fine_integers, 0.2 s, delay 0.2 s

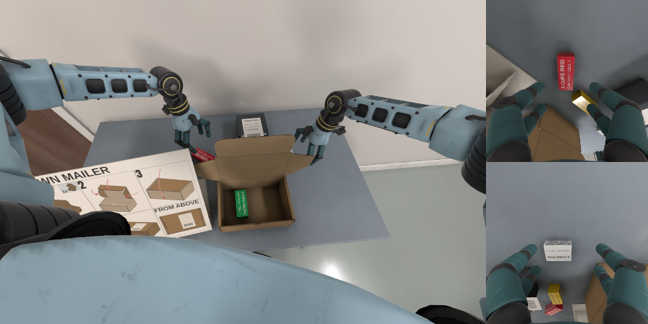R 533 -103 903, -9 19 -98, -92 -38 1, 84, tips 19 -51 131, 19 50 132, -19 50 131, -19 -50 131. L 457 270 939, -7 -20 -98, 96 -29 -1, 63, tips 19 40 131, 19 -40 131, -19 -40 131, -19 40 131. Base. Head 14 60. Camera 120 17 1464, 48 12 -87, 25 -97 0
53282,-10256,90315,-25051,16797,2759,8432,1858,-5080,13136,1857,4972,13173,-1857,5009,13124,-1857,-5013,13123,45659,26991,93887,24230,17894,-2604,6313,1870,3968,13109,1857,-3965,13138,-1857,-3981,13078,-1857,3957,13066,0,0,0,2505,10454

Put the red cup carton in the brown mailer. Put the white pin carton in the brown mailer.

53904,-6196,86758,-24939,16899,2624,8558,1858,-5112,13141,1857,4999,13176,-1857,5111,13072,-1857,-5114,13072,44988,26499,87906,24102,17912,-2516,6298,1869,3983,13109,1857,-3961,13137,-1857,-4005,13080,-1857,3985,13067,3,4,-1,2498,10447
